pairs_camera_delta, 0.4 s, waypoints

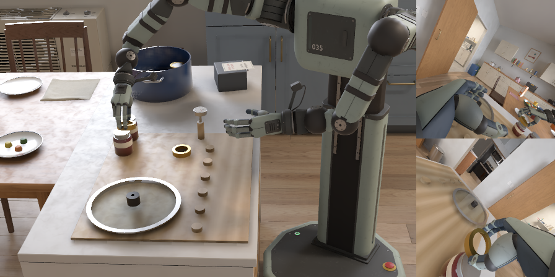R -251 -48 1872, 2 95 32, -15 32 -94, 50, tips 13 10 105, 21 72 106, 5 72 105, -8 34 49. L 79 -55 1591, -70 -19 69, 70 -38 61, 71, tips 13 3 104, 18 -81 105, 3 -81 106, -11 -81 102. Base. Camera 1792, -5 -87 -49

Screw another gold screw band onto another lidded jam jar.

R: position x=-23 y=-13 z=+22 rotation rx=-3.1 ry=-10.7 rz=-5.6 grip=-15 thumb thumb_x=+3 thumb_y=+40 thumb_z=-12 index index_x=-3 index_y=-21 index_z=-3 middle middle_x=+0 middle_y=-21 middle_z=-5 ring ring_x=+0 ring_y=+1 ring_z=-1 | L: position x=+1 y=+0 z=-1 rotation rx=+0.1 ry=+0.0 rz=+0.1 grip=+1 thumb thumb_x=+0 thumb_y=+0 thumb_z=+0 index index_x=+0 index_y=+1 index_z=+0 middle middle_x=+0 middle_y=+0 middle_z=+0 ring ring_x=+0 ring_y=+0 ring_z=+0 | base forward=+0 left=+0 turn_left=+0.0
